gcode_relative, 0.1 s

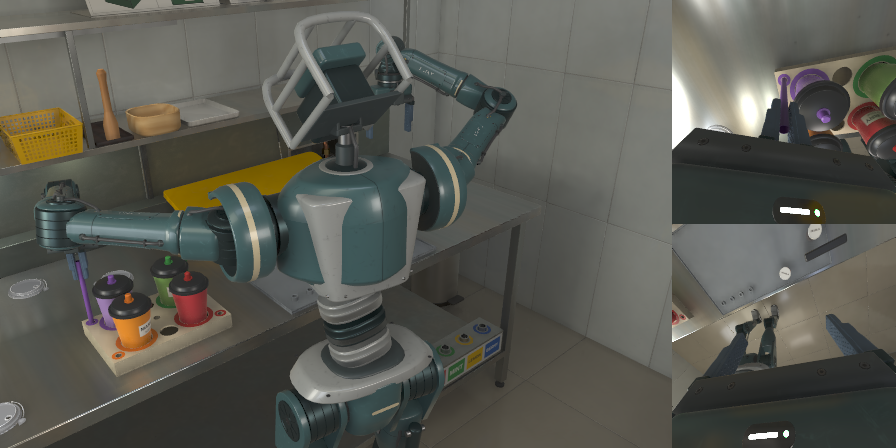R 401 -338 434, 0 0 -100, 0 -100 0, 110. L 505 473 180, 0 0 -100, -22 -98 0, 11. Base. Camera -909 519 902, 80 -42 -43, -48 -88 -2

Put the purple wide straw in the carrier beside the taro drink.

T2 G91 G1 X0.2 Y0.2 Z-2.9 A0.0 B0.0 C0.0 S8.8
